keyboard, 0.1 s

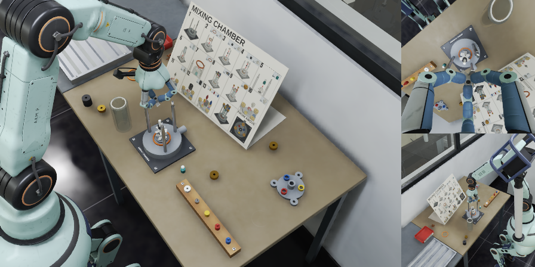R -143 1026 876, -1 100 1, 45 0 89, 12, tips 0 -13 132, 12 6 133, -13 7 132. Base. Camera 1235, -1 81 59, 100 1 0

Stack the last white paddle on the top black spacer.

> d1 f13 s2 x12
